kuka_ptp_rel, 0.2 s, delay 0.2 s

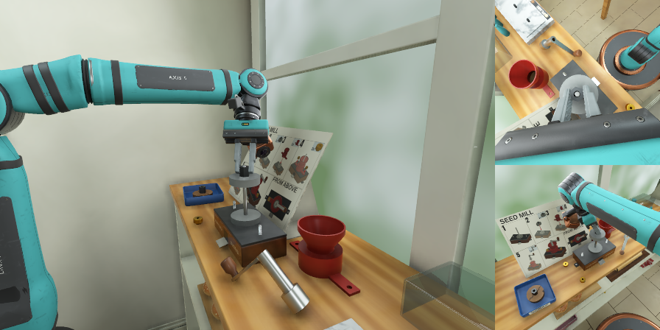R joints -5 -5 97 -25 105 -59, 548 -46 189, -26 -43 -86, -87 49 1, 22. Camera 328 -615 334, 36 91 -22, 93 -38 -3

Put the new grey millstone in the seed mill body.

PTP_REL {A1 0.04, A2 0.12, A3 2.37, A4 0.17, A5 -2.28, A6 1.01}
GRIP(9.7)
